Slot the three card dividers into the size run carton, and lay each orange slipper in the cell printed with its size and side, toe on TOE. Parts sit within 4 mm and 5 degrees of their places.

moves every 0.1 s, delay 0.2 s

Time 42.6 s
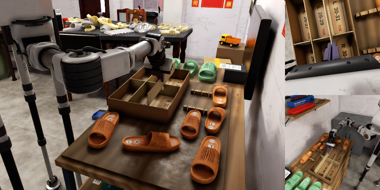C527 R519598483519584550593502463002e462547376

R500507500
R500507500
R500506500501500499500
R500506499
R499506499
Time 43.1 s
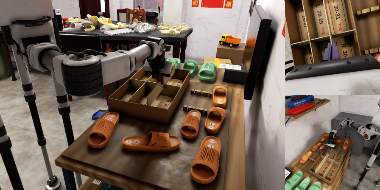C527 R519601483519584550593502463002e462549376

R500506500
R500506500
R500506500
R500506500
R500506500
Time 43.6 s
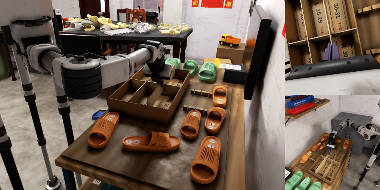C527 R519604483520584551593501463002e461551375

R500506500
R500506500
R500507500
R500507500
R500506500
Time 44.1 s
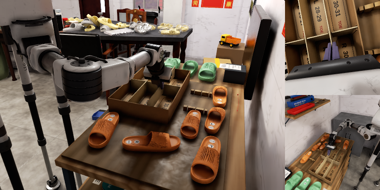C527 R519607483520584551593501463002e461552375

R500506500
R500505500
hold
hold
hold
